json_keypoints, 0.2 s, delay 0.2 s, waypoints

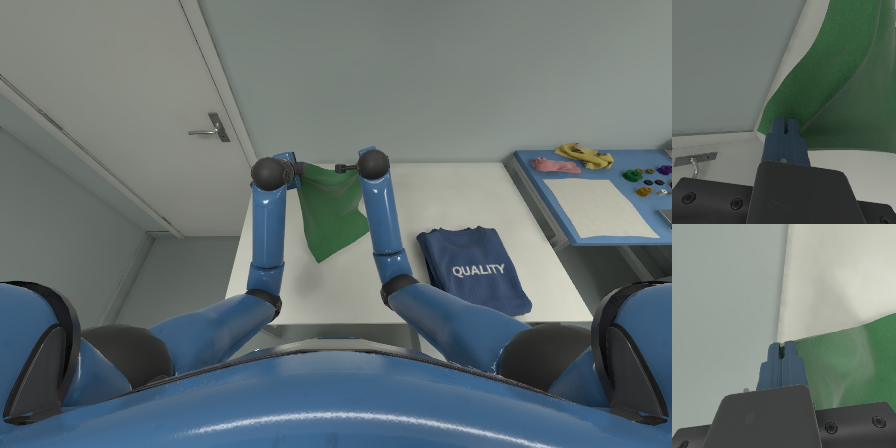R 672 -111 1109, 74 -10 -66, -66 -30 -69, 4. L 625 120 1131, 75 -11 -65, -66 -23 -72, 2. Base. Head 0 57. Camera 100 0 1632, 54 0 -84, 0 -100 0
{"right": {"points": [583.5, -99.3, 1188.4, 680.2, -108.0, 1117.0, 664.6, -115.0, 1100.7]}, "left": {"points": [534.7, 132.8, 1209.4, 617.7, 117.1, 1123.4, 632.1, 122.1, 1139.1]}, "base": [0.0, 0.0, 0.000], "head": [0.000, 1.000]}

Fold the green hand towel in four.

{"right": {"points": [595.2, -119.5, 1225.5, 693.2, -130.7, 1156.5, 680.3, -135.2, 1141.8]}, "left": {"points": [564.9, 121.6, 1240.5, 652.0, 105.8, 1158.8, 664.6, 109.5, 1173.9]}, "head": [0.003, 1.000]}
